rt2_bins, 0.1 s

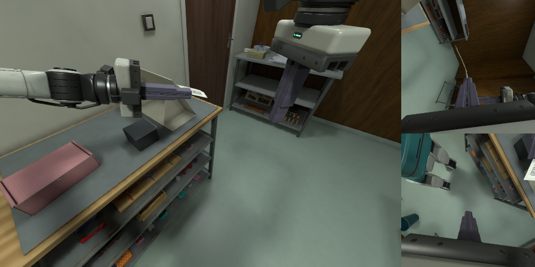R 421 -171 331, 0 0 -100, 98 17 0, 0. L 530 39 331, 33 -92 -22, 8 -21 98, 0. Base. Head 0 42. Camera 154 0 520, 74 0 -67, 0 -100 0

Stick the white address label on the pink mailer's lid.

0 128 128 128 128 128 128 255 121 122 129 128 127 114 255 128 128 128 128 128
